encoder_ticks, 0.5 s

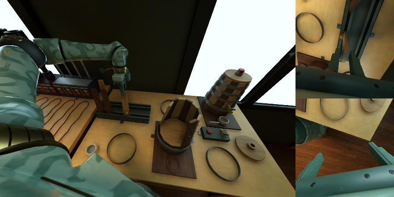R joints 115 79 -96 125 -122 119 132, 374 -358 289, 1 0 -100, 81 -59 1, 110. L joints 119 63 -119 99 -106 101 -68, 452 369 217, -15 -6 -99, 92 36 -16, 22. Torso joints 315. Base. Head 29 45. Camera 146 39 593, 62 34 -71, 49 -87 0
3358,2951,957,3473,658,3407,3546,110,3398,2765,689,3173,841,3192,1276,22,315,0,0,2048,2378,2562

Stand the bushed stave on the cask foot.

3358,2951,957,3472,658,3407,3546,110,3365,2766,691,3177,839,3157,1297,0,315,0,0,2048,2378,2562
